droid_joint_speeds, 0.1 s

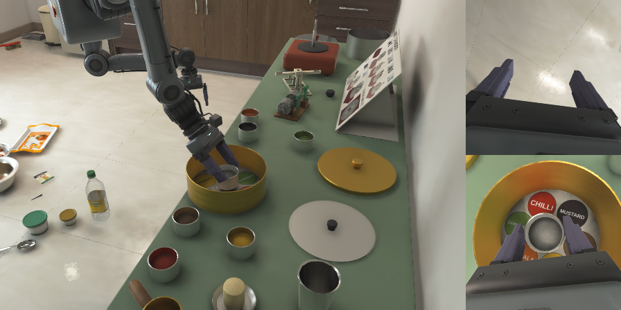R joints 7 119 -90 123 20 -37 -43, 168 -677 735, 36 -54 -76, -83 -55 0, 62. L joints -3 -6 -27 97 3 -91 87, 386 3 581, 5 -16 -99, -89 44 -12, 94. Torso joints 265. Base. Camera -236 -1408 1352, 41 72 -56, 87 -50 0

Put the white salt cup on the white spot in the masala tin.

[0.00, -0.09, 0.02, -0.05, -0.01, -0.03, 0.00, 0.23, 0.00, 0.00, 0.00, 0.00, 0.00, 0.00, 0.00, 0.00, 0.000, 0.000, 0.000, 0.00]
